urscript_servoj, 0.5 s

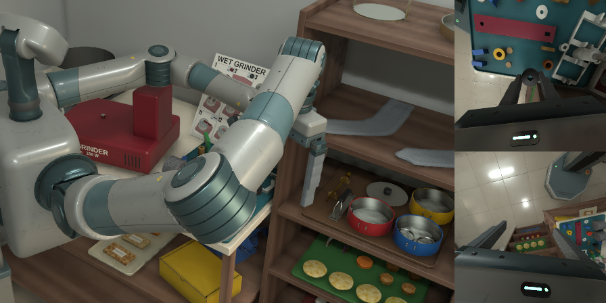R joints -2 122 29 108 -51 102 -149, 400 -452 385, 0 0 -100, 0 100 0, 128. L joints 97 -2 -98 70 -81 84 -159, 637 -117 74, 0 0 -100, 77 64 0, 47. Torso joints 624. Base. Camera -260 -1080 1012, 54 66 -53, 80 -60 7
servoj([-0.0268, 2.1219, 0.5073, 1.8884, -0.8864, 1.7784, -2.5954]) # right
rq_move(0) # right
servoj([1.6853, -0.0352, -1.7155, 1.2215, -1.4118, 1.4715, -2.7813]) # left
rq_move(162) # left
set_torso([0.624])
set_base([0.000, 0.000, 0.0000])

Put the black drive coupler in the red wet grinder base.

servoj([1.6879, -0.0314, -1.7144, 1.2315, -1.4112, 1.4718, -2.7755]) # left
rq_move(191) # left
set_base([0.000, 0.000, 0.0001])
